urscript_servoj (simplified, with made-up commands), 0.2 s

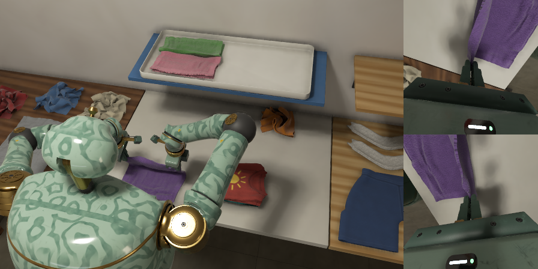R joints 113 18 -127 105 -108 60 -20, 464 -72 91, 13 6 -99, 99 -1 13, 4. L joints 74 38 -81 115 93 -108 19, 461 144 92, 21 0 -98, -98 -1 -21, 4. Torso joints 317. Base. Camera -325 -414 1217, 64 19 -74, 24 -97 -4
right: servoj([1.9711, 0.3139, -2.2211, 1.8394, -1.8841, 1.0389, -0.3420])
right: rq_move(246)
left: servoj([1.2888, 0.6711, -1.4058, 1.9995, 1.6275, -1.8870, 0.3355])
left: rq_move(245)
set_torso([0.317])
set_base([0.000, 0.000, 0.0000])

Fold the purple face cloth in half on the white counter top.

right: servoj([1.9863, 0.3187, -2.2431, 1.9868, -2.0506, 1.0288, -0.1180])
right: rq_move(255)
left: servoj([1.2572, 0.7148, -1.4429, 2.1519, 1.5292, -1.9000, 0.4537])
left: rq_move(255)
